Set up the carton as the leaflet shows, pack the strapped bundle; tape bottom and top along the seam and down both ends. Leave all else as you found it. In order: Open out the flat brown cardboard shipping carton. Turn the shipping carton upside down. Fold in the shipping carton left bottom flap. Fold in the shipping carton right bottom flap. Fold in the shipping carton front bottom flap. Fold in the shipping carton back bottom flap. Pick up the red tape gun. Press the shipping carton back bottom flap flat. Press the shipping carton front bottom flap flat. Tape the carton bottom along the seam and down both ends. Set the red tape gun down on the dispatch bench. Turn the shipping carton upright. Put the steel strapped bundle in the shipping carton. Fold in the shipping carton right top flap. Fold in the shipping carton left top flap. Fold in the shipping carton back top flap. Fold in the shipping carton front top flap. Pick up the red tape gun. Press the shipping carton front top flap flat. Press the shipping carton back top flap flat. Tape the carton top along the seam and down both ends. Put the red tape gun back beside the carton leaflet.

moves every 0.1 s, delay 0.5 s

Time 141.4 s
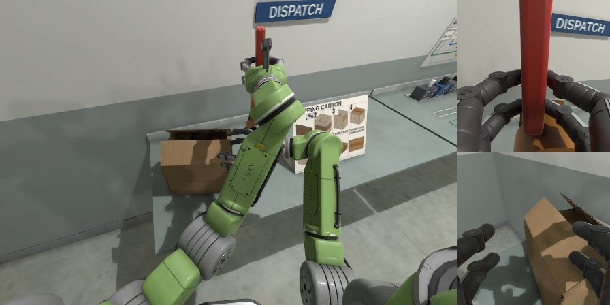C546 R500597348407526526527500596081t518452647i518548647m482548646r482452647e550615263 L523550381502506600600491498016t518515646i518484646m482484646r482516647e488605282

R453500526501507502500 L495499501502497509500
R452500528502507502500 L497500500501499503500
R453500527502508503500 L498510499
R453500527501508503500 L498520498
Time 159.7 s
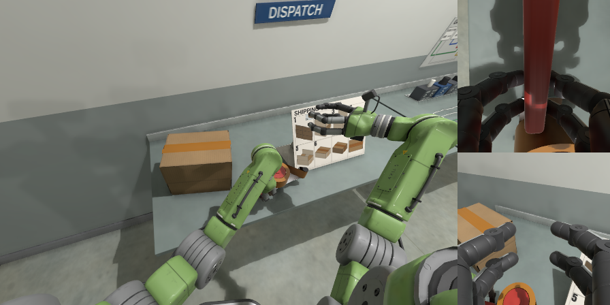C546 R570584370430526567569500572036t519474647i518526647m482526646r482474647e572608276 L534661350511598519448489585016t519516646i518485645m482485647r482516647e481624280

Li498530484m498535479r498464479
L499500499i498531484m498535479r498464480
Lt501476488i498531484m498535479r498464479
Li498531484m498536479r498464479
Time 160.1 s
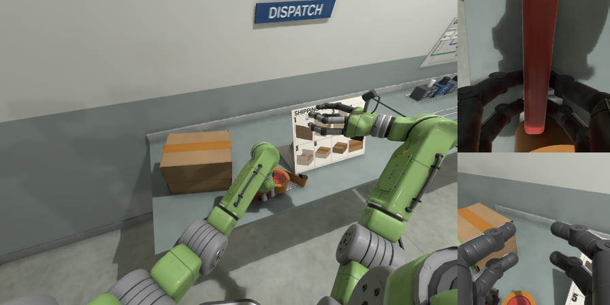C546 R570584370430526566569500573036t519474647i518526647m482526646r482474647e573608276 L534668350509599504454500589016t519516646i518485645m482485647r482516647e483620286

Li498531484m498536479r498464480
R498499499 Li498531484m498536479r498464480
R497499499 Li498531484m498536479r498464480
Li498531484m498536479r498464480
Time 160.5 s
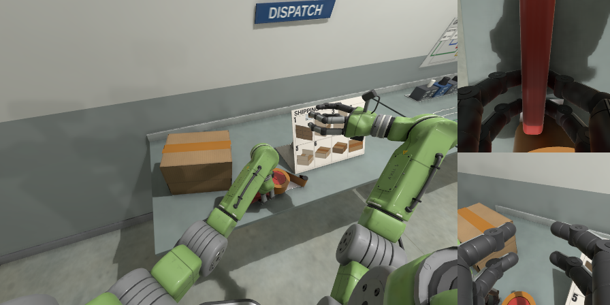C546 R570584370430526566569500573036t519474647i518526647m482526646r482474647e573608276 L534669350510599505454500589016t518515646i518484645m482484647r482515647e483622286

Li498531484m498536479r498464480
Li498531484m498536479r498464480
Li498531484m498536479r498464480
L499498499500500499500i498531485m498536479r498464480
Li498531485m498536479r498464480
Li498531485m498536479r498464480
Li498531484m498536478r498464480
L499498499500500499500i498531484m498536478r498464480
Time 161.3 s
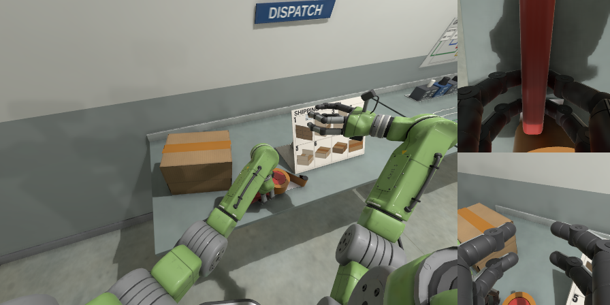C546 R570584370430526566569500573036t519474647i518526647m482526646r482474647e572608276 L534669350510599505454500589016t519516646i518484645m482484647r482515647e483622286

Li498531484m498536478r498464480
Li498531484m498536478r498464480
Li498531484m498536478r498464480
L499498499500500499500i498531484m498536478r498464480
Li498531484m498536478r498464480
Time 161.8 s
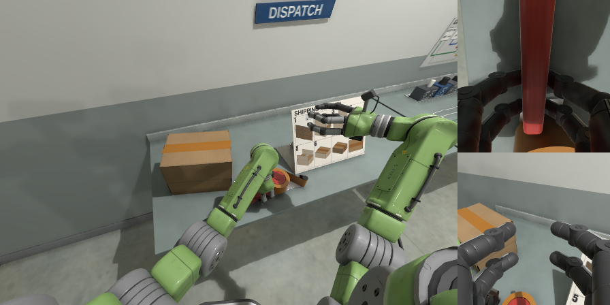C546 R570584370430526566569500573036t519474647i518526647m482526646r482474647e572608276 L534669350510599505454500589016t519515646i518484645m482484647r482515647e483622286

Li498531485m498536478r498464480
Li498531485m498536478r498464480
L499499499501500500500t500480491i498525489m498530484r498470485
Lt500492497i499510497m499513495r499488496
Lt500501500i500500501m500499500r500501500
Lt500501500i500499500r500501500
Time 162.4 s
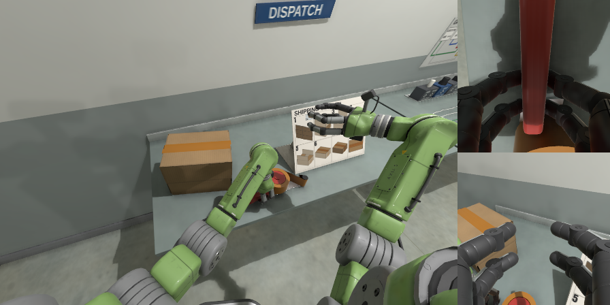C546 R570584370430526566569500573036t519474647i518526647m482526646r482474647e572608276 L534669350511599504455501589016t519515646i518484645m482484647r482516647e483621286

Lt500502500i500499500m500499500r500502500
L499499498500500500500t500502499i500499499m500499499
Lt500505499i500496499m500495499r500505499
L499500499t500507500i500491500m500491499r500508499
L499500499i500493501m500493500
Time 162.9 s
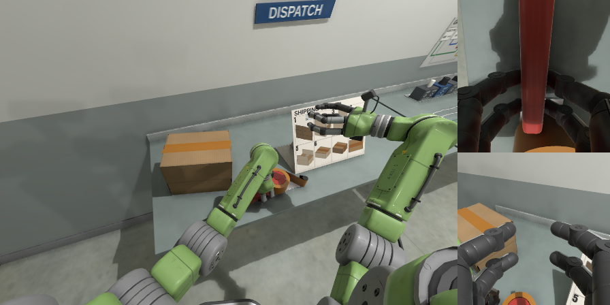C546 R570584370430526566569500573036t519474647i518526647m482526646r482474647e572608276 L534669350511599505455500589019t518517646i518482646m482482648r482517647e483621286

Li500496501m500496500
hold
hold
hold
hold
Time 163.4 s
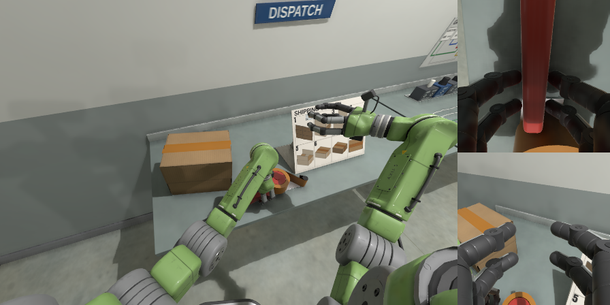C546 R570584370430526566569500573036t519474647i518526647m482526646r482474647e572608276 L534669350511599505455500589029t518523646i518478646m482477647r482522646e483621286

L499498499
L499491499501500500500
L499482498502499500500
L498466498506500496500
L498451498511500492500
L497444497513500490500
L497445497513499490500
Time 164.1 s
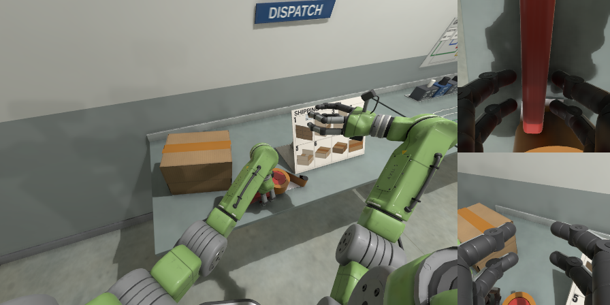C546 R570584370430526566569500573036t519474647i518526647m482526646r482474647e572608276 L534669350510599505455500589036t518525646i518474647m482474647r482526646e483621286

L492449499510495489500
L486454502506490488500
L477460505499483487500
L469467506493477486500
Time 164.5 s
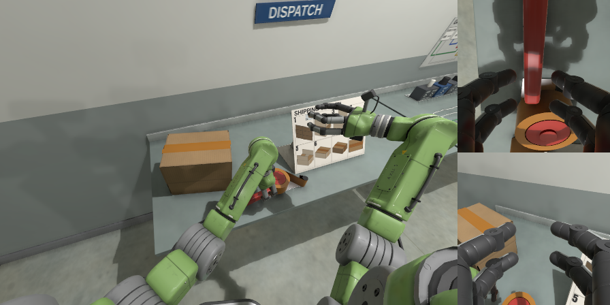C546 R570584370430526566569500573036t519474647i518526647m482526646r482474647e572608276 L534656350516598514454495589036t518525646i518474647m482474647r482526646e481621283

L463472507489473485500
L460475507487471485500
L460476507487470484500
L460477506487471484500
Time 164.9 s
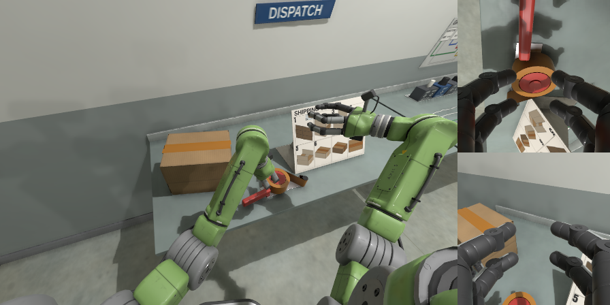C546 R570584370430526566569500573036t519474647i518526647m482526646r482474647e573608277 L532634351530590530446490584036t518525646i518474647m482474647r482526646e477621280

L460478505486471484500e478488504
L459479505486471484500
L459481504486471483500
L459484503486472483500
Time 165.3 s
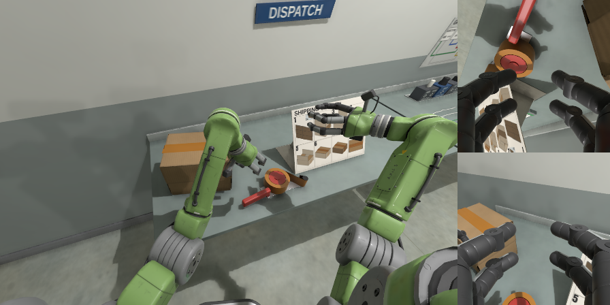C546 R570584370430526566569500573036t519474647i518526647m482526646r482474647e573608276 L518621354538587531419515557036t518525646i518474647m482474647r482526646e468616281

L459485502487472483500
L459487501487472482500
L459490500486472482500e480498493
L459492500486472481500e481502495
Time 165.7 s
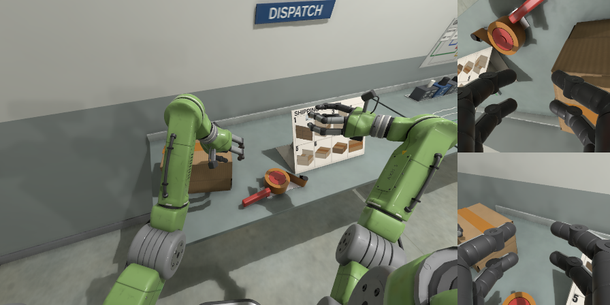C546 R570584370430526566569500573036t519474647i518526647m482526646r482474647e573608276 L503613357544584531410540519036t518525646i518474647m482474647r482526646e459611282

L459495499486473481500e481506494
L459498498487474480500e482506492
L458500497487474480500e483506488
Re500498500 L458502497487474479500e484510490
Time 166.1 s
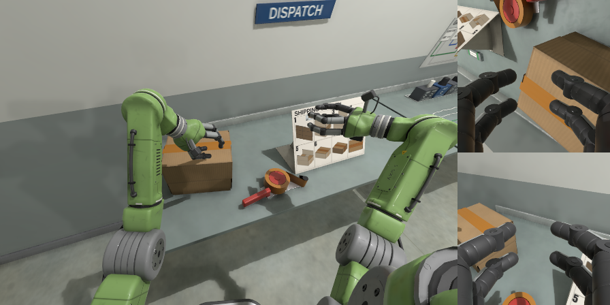C546 R570585370430526566569500573036t519474647i518526647m482526646r482474647e573608276 L484606359552578535428562468036t518525646i518474647m482474647r482526646e450607278

L459504496487475479500e485511489
R497501499e500499500 L459507495487475478500e487510486
R485512505499501501500 L459508494487476477500
R470527510498501503500 L458510493487476476500
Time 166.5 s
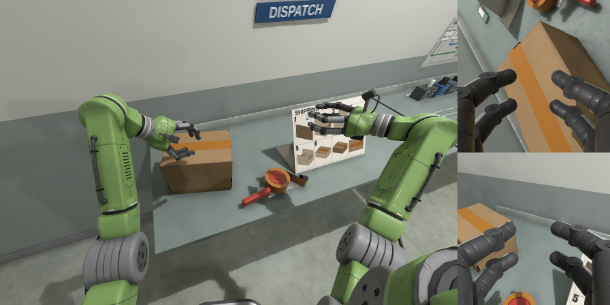C546 R570584370430526566569500573036t519474647i518526647m482526646r482474647e573608276 L467602360558570541468566432036t518525646i518474647m482474647r482526646e442608275

R462535513498501504500 L458512492488476476500
R460536514498502504500 L458514492489477475500
R460536514498502504500 L462517495491479476500
R461536513498502504500 L467520500493482478500
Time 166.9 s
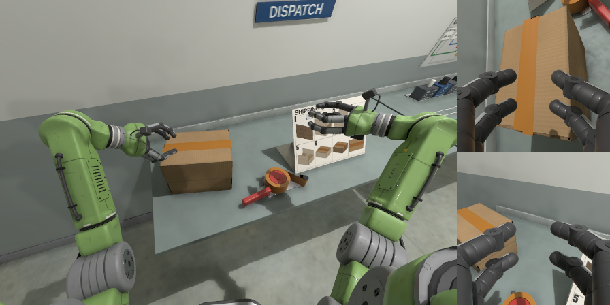C546 R570583370430526566569500573036t519474647i518526647m482526646r482474647e573607276 L450603359561561551516553417036t518525646i518474647m482474647r482526646e435611270

R462536513498502504500 L475527510497485481500
R462536514498501504500 L483533520502488484500
R462536514498501504500 L489538528506490487500
R461537514499502504500 L493542532508491489500
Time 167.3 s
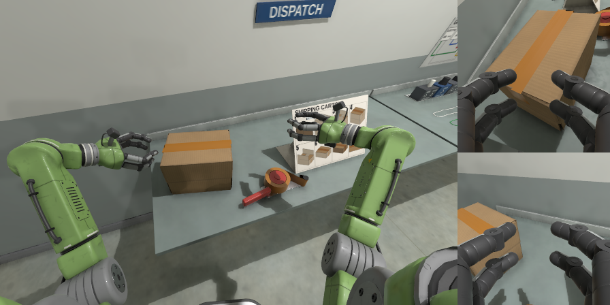C546 R558595375430525567570505572036t519474647i518526647m482526646r482474647e565615274 L434608357561551560555528421036t518525646i518474647m482474647r482526646e432614262

R462538510500502503500 L496543534509492490500
R464540505501501503500 L500541534509492491500
R466541501504501502500 L509529525507494494500
R469539498505500501500 L519515513504496497500
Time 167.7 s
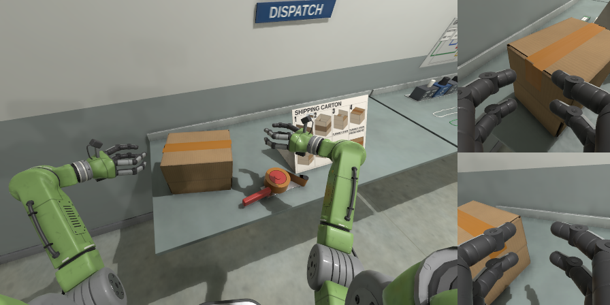C546 R539612383430523567571512570036t519474647i518526647m482526646r482474647e558622272 L421619362559535573578499437036t518526646i518474647m482474647r482526646e431620260

R481525496504500501500 L517504505
R494509497
hold
hold
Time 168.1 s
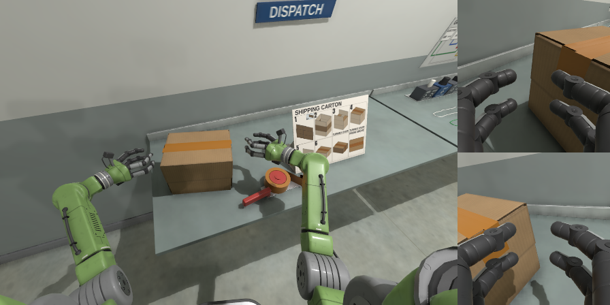C546 R523629387430520568571516568036t519474647i518526647m482526646r482474647e553628269 L419636376555517582584491446036t518526646i518474647m482474647r482526646e431628263

hold
hold
R501499499
R502499499
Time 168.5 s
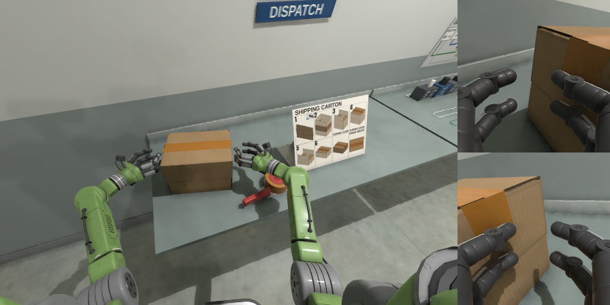C546 R514640387430516570571513569036t519474647i518526647m482526646r482474647e550632266 L424640380552513584585491449036t518526646i518474647m482474647r482526646e433630262

hold
hold
hold
R497499500 L504499499
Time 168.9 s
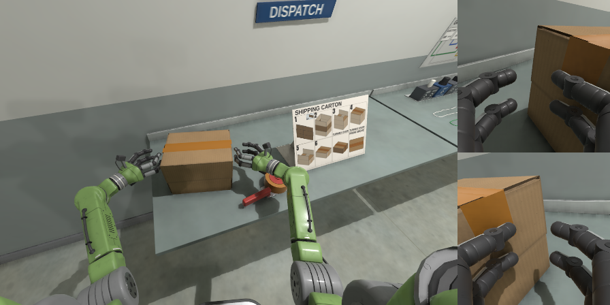C546 R514640387430516570571513569036t519474647i518526647m482526646r482474647e550632267 L424641380552513584585491449036t518526646i518474647m482474647r482526646e433630262

R494499500 L508499498
R493499499500499500500 L510499498500499500500
R493499498 L510499498
R493499499500499500500 L510499498501499500500
R493499499 L508498498
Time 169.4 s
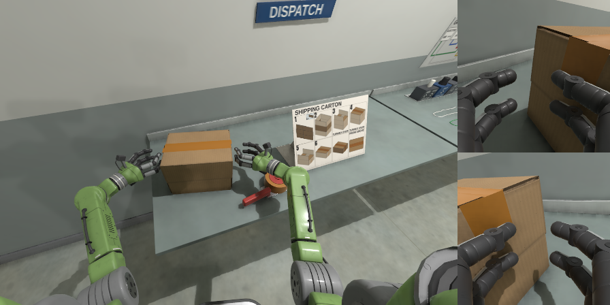C546 R514640387430516570571513569036t519474647i518526647m482526646r482474647e550632267 L424640380552513584585491449036t518526646i518474647m482474647r482526646e433630263

R495493499 L506492499
R497487499499500500500t500498500 L504486500499500499500r500506502
R498485497493500499500t500497501r500494501 L504485500493500499500r500509502
R498487494485501499500t500496501r500493501 L503487499486501498500r500510503
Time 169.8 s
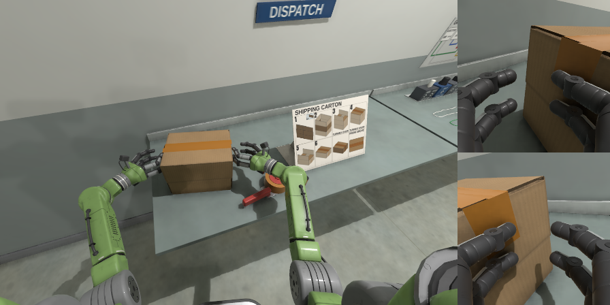C546 R512640388429516569571513569036t519474647i518526647m482526646r482474647e549632267 L427640380551513585586491449036t518526646i518474647m482474647r482526646e435631261

R498488494482501498500r500491502 L503488498483501498500r500512503
R498489494481501498500t500495501r500490502 L503489499482501498500r500513503
R499490495481502498500r500490502 L504489500482501498500r500514502
R499491495480502498500t499494502r500489502 L504490500482500498500r500515502
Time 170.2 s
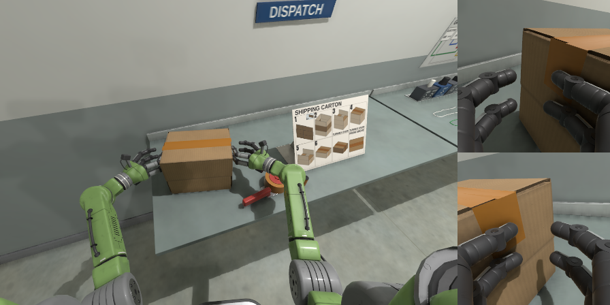C546 R510638388429516568570514570034t519476646i518526647m482526646r482479646e549631268 L429638379551513585586491450036t518526646i518474647m482474647r482519645e436630260

R498495495480502498500 L503494499481500498500r500516502
R498500494480502499500t500494501r500489501 L504499499481500498500r500517502
R498503493480502499500t500494501r500489501 L504502499481500499500
R498503494480501498500t500493501 L504503499481501499500r500517501
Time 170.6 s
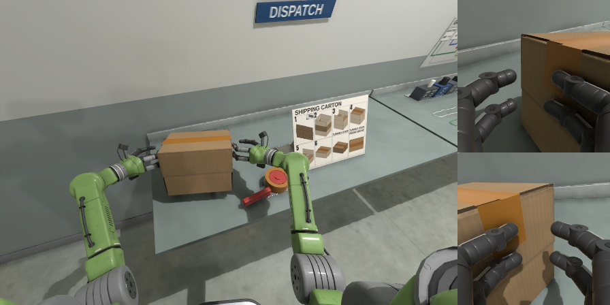C546 R510633386430533563571528564034t519477646i518526647m482526646r482478646e549625270 L429634379553530579585478451036t518525646i518474647m482474647r482520646e434624263

R497503494480501498500r500488501 L504504499481501499500r500518501
R497504494480502499500 L504504499481500499500
R497504494480502499500t500493502r500488501 L505503499481500499500r500518501
R497505494480501498500 L505504499481500499500
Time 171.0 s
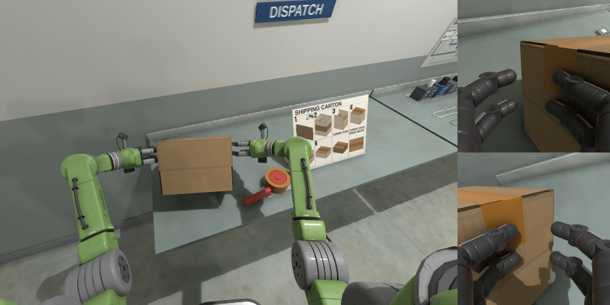C546 R511632383432551553573544552034t518476646i518526647m482526646r482477647e549617275 L429632378555549568583465458036t518525646i518474647m482474647r482521646e432616269

R497509495481501498500t501493502 L505510499481500499500
R497515495481501499500r500488501 L505515499482499500500r500517501
R496518495480501499500r500487501e498490524 L505518499482499500500e497490524
R496518494480501499500 L505518499481500500500e496492527
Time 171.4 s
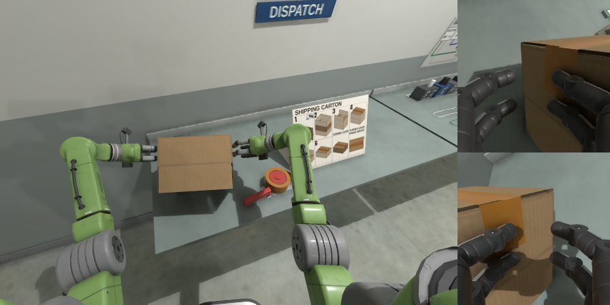C546 R512634381434565537575555537035t518475646i518526647m482526646r482476646e550610282 L429635377557564551582453467036t518525646i518474647m482474647r482524646e429608277

R496518494480501499500t500493501 L506518500481500500500
R496518495480501499500 L506518500481500501500
R496518495480501499500 L505519499482499501500
R496518494482501499500r500487502 L505518499483499501500r500516502
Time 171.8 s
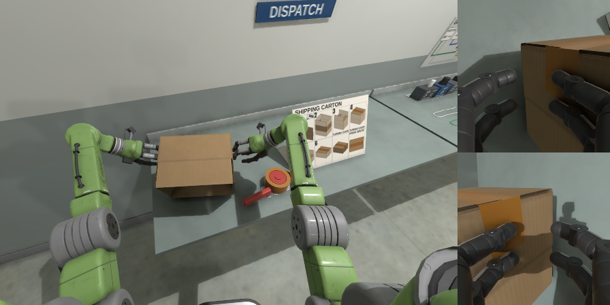C546 R512638379435573521576562521036t518474647i518526647m482526646r482475646e550603290 L429638376559574534581446478036t518525646i518474647m482474647r482526646e426600287

R496514495489501499500e497495515 L506515499489500501500e500508518
R497509497e497498507 L504510499e502518507
R504505497e498499503 L497506497r500514501e500515501
R511500498501500499500 L490501498501498502500e496509500
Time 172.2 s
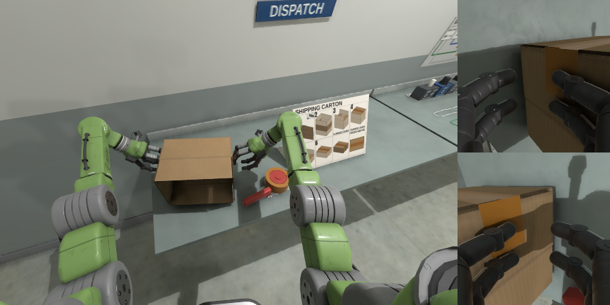C546 R512646376435576499576565501036t519474647i518526647m482526646r482475646e550597301 L429646375560579512580441492036t518525646i518474647m482474647r482526646e423594298

R510499499508500499500 L491499499507499502500r500508500e499517490
R506499499515500500500t500504499r500502499 L496498498514499502500r500496500
R502498497518500500500t500506499r500509499 L499498497517499501500r500488499
R502497496519500500500r500510499 L500498496518500500500r500488499
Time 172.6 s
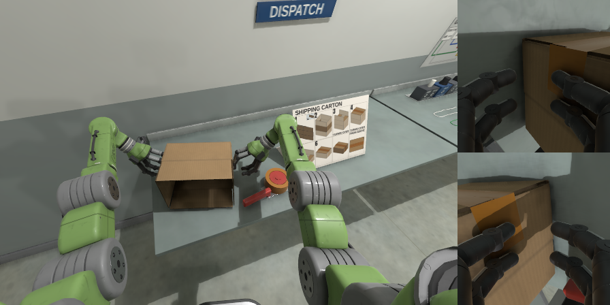C546 R513654374435574484576564487037t519473646i518526647m482526646r482474647e550595307 L429654374560580495580440502036t518525646i518474647m482474647r482528647e421594305

R501498497519500501500r500507499 L500498497518500500500r500491499
R501499499519500501500 L500499498518500500500r500496499
R501500500519500501500 L500500499518500500500
R501500499519500501500r500501500 L500500499517500500500
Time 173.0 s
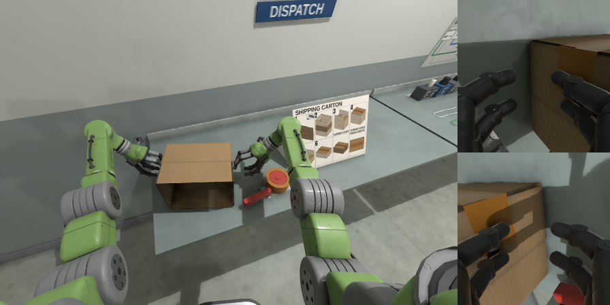C546 R516654374436576492577564494042t519468648i518526647m482526646r482463648e551599302 L426654374559581504581441498036t518525646i518474647m482474647r482539648e421602300

R501499498518500500500 L500499498517500500500
R501499498518500500500 L499498498518500501500
R501499498519500501500 L499499498518500501500
R501500499519500501500 L500500498518500500500
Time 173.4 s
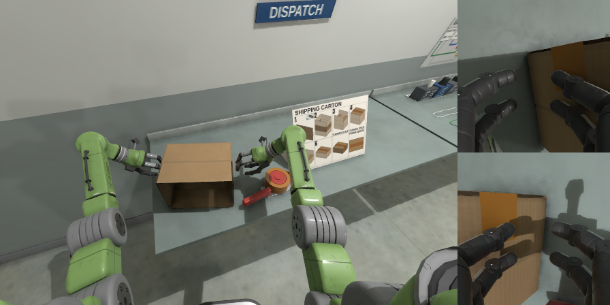C546 R516653375436575514577563512037t519473647i518526647m482526646r482473647e551608289 L426654375559577525581444482036t518525646i518474647m482474647r482527647e423613290

R501500499519500501500 L500500498518500500500
R501500499518500501500 L500500499517500500500
R501500499512500500500 L500500499511500500500
hold
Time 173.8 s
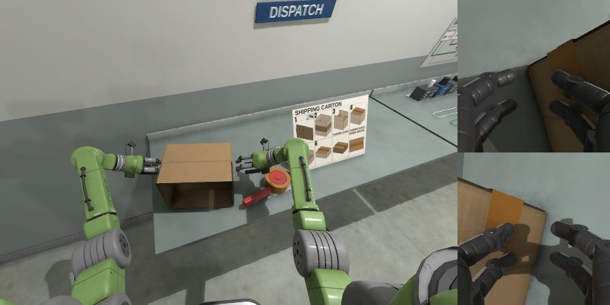C546 R516653376436570531577558527037t519473647i518526647m482526646r482474647e550616278 L425653375558570542581449471036t518525646i518474647m482474647r482526647e426623281

hold
hold
L501499499
hold
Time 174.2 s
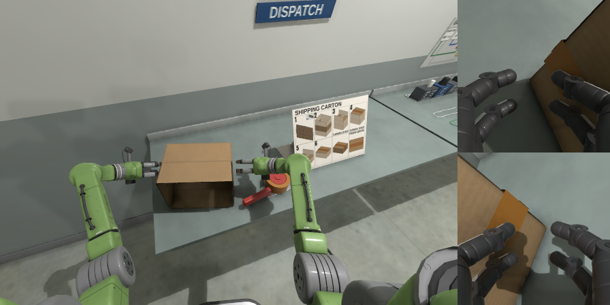C546 R517653376435557551576548543037t519473647i518526647m482526646r482474647e550623268 L425653376558555560581461457036t518525646i518474647m482474647r482526647e428630273

R501500498
R501500498
hold
hold
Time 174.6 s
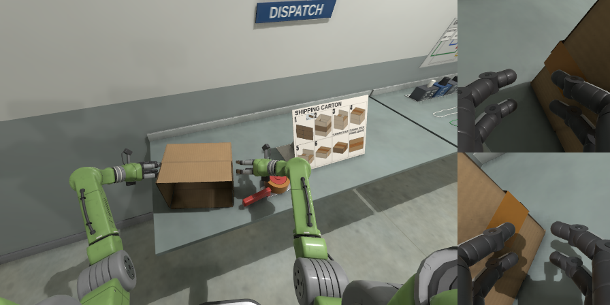C546 R517653377436555553577546545037t519473647i518526647m482526646r482474647e550624266 L425653376558553562581462456036t518525646i518474647m482474647r482526647e429631272

R499499498508500501500 L502500498507500500500
R497499498515499501500 L503500497514500500500
R497500497519499501500 L504500495518499500500
R497499497520500501500 L504499496519499500500
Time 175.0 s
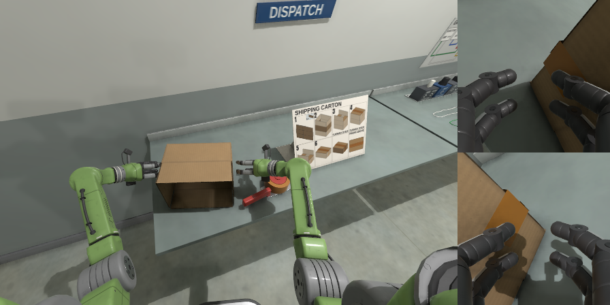C546 R517653376436555553577546545037t519473647i518526647m482526646r482474647e550624266 L425653376558553562581462456036t518525646i518474647m482474647r482526647e429631272

R498500497519500501500 L505500497518500500500
R497501498519500501500 L504501497518500501500
R497501499519500501500 L504501497518499501500
R497501499518499501500 L504501497517499500500
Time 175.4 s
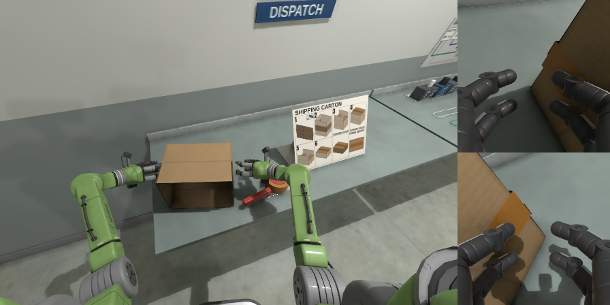C546 R516653376435549558576541550037t519473647i518526647m482526646r482474647e549626263 L426653375558547566581466453036t518525646i518474647m482474647r482526647e430633268

R497500499513499500500 L505500498512499500500
R495500499507500500500 L506500498506500500500
R494499498 L507499499503500500500
R494499498502500501500 L506498499
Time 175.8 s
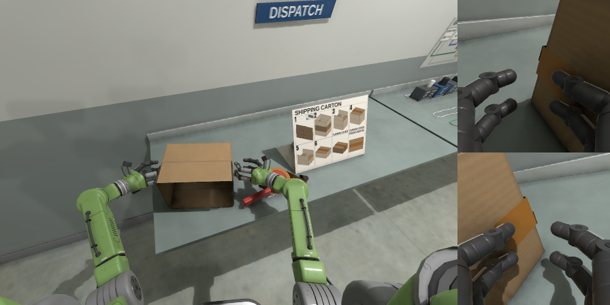C546 R514652376435529570576524561037t519473647i518526647m482526646r482474647e549632256 L427653375557526578582482445036t518525646i518474647m482474647r482526647e433639262

R495494499 L505494499501500499500
R497489499500500500500r500495501 L504489500500500499500r500506501
R498488500493500500500r500493501 L503488501493500500500t500502501r500508502
R498490500485500500500r500491501 L503490501486500500500r500509502
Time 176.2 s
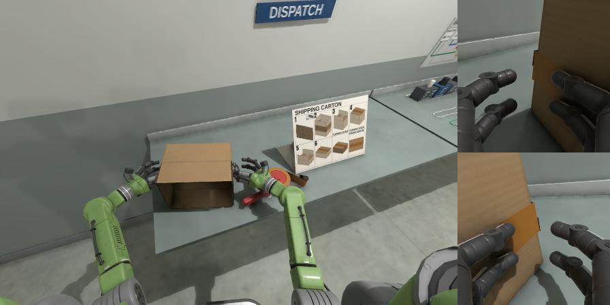C546 R513652376434517573575514564037t519473647i518526647m482526646r482475647e548636254 L429653374557514581582491444036t518525646i518474647m482474647r482525646e436641259

R498491500481501500500r500490502 L503490501483500499500r500511502
R498492500480501499500r500489502 L504491501482500499500t500503501r500511502
R498492500480501499500t500498501r500487502 L504491502481500499500r500512502
R498493501480501499500t500497501r500486502 L503492502481500499500r500513502
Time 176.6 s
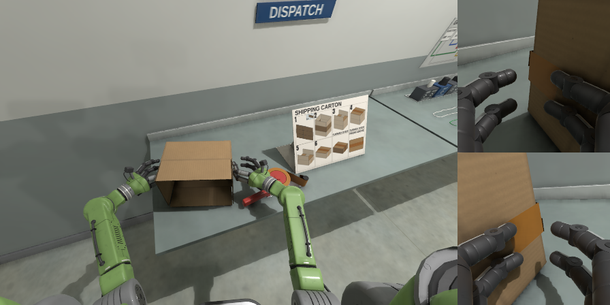C546 R512650376434517573575514565035t519475646i518526647m482526646r482480646e548636253 L430650374557514581582490444035t518525646i518474647m482474647r482520645e436641258

R498496501480501499500r500485502 L503496502481499499500t500504501r500514502
R498500501480501499500r500485502 L503500502481499500500r500515502
R498502501480501500500r500485502 L504502502481500500500r500515502
R498503501480502500500t500497500r500485502 L504502502481500500500t500504500r500516502
